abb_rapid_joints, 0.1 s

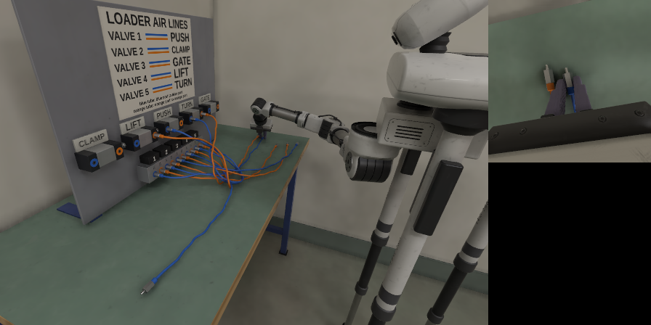R joints 73 86 -80 69 53 -92 78, 743 -505 15, 4 -50 -86, -100 -8 0, 14. Torso joints 564. Base. Camera 304 758 503, 36 -82 -44, -91 -41 2
MoveAbsJ [72.7,85.9,-80.2,69.3,52.9,-92.2,78.4], vmax, fine, tool0;
g_MoveTo 14.5;
Set_torso [563.8];
Set_base [0.0,0.0,0.0];

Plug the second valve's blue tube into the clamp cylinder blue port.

MoveAbsJ [72.7,86.1,-80.0,69.6,53.2,-92.8,78.4], vmax, fine, tool0;
g_MoveTo 0.4;
